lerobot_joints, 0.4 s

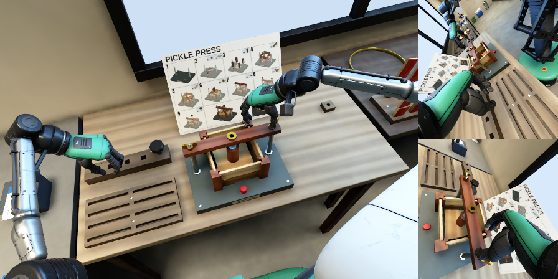R joints 86 37 -83 95 79 -57 9, 530 -22 190, -1 0 -100, 64 77 -1, 55, tips 21 6 124, 23 76 125, 6 77 126, -10 40 66, -21 39 60. L joints 71 61 -54 59 110 -101 -91, 488 424 199, 0 0 -100, 2 100 0, 19, tips 15 -30 125, 24 -64 125, 7 -64 125, -9 -40 66, -22 -39 59. Torso joints 305. Base. Camera 70 183 796, 59 -6 -81, -24 -97 -10
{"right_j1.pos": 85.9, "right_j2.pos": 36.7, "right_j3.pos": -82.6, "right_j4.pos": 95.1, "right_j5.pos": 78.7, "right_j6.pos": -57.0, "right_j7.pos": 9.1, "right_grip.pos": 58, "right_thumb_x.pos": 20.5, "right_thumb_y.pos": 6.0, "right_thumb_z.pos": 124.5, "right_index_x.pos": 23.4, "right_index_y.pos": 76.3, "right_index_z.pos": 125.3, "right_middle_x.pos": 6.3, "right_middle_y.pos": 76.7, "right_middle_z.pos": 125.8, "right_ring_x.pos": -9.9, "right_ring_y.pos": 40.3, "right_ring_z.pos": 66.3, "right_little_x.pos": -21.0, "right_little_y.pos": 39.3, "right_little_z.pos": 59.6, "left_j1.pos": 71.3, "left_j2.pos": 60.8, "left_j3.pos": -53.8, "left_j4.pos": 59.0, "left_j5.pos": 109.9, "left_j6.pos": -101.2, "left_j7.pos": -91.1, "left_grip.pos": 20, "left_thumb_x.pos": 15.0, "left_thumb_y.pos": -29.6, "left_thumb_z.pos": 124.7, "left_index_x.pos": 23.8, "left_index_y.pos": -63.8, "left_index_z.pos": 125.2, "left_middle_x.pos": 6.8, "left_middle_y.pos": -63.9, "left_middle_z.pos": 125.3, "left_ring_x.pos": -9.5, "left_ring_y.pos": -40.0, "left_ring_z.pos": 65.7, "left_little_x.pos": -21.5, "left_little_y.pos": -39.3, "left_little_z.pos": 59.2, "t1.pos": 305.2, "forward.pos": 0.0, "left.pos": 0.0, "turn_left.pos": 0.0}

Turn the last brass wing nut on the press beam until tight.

{"right_j1.pos": 85.9, "right_j2.pos": 35.3, "right_j3.pos": -82.4, "right_j4.pos": 92.7, "right_j5.pos": 79.0, "right_j6.pos": -56.7, "right_j7.pos": 7.7, "right_grip.pos": 43, "right_thumb_x.pos": 14.1, "right_thumb_y.pos": 32.8, "right_thumb_z.pos": 121.6, "right_index_x.pos": 23.4, "right_index_y.pos": 76.1, "right_index_z.pos": 125.3, "right_middle_x.pos": 6.3, "right_middle_y.pos": 76.7, "right_middle_z.pos": 125.8, "right_ring_x.pos": -10.0, "right_ring_y.pos": 39.7, "right_ring_z.pos": 65.6, "right_little_x.pos": -21.3, "right_little_y.pos": 39.3, "right_little_z.pos": 58.9, "left_j1.pos": 71.7, "left_j2.pos": 60.1, "left_j3.pos": -54.0, "left_j4.pos": 57.7, "left_j5.pos": 109.5, "left_j6.pos": -101.5, "left_j7.pos": -91.7, "left_grip.pos": 20, "left_thumb_x.pos": 15.0, "left_thumb_y.pos": -29.9, "left_thumb_z.pos": 124.0, "left_index_x.pos": 23.8, "left_index_y.pos": -63.5, "left_index_z.pos": 125.1, "left_middle_x.pos": 6.8, "left_middle_y.pos": -64.0, "left_middle_z.pos": 125.3, "left_ring_x.pos": -9.5, "left_ring_y.pos": -40.0, "left_ring_z.pos": 65.7, "left_little_x.pos": -21.3, "left_little_y.pos": -39.3, "left_little_z.pos": 59.0, "t1.pos": 305.2, "forward.pos": 0.1, "left.pos": 0.1, "turn_left.pos": 0.0}
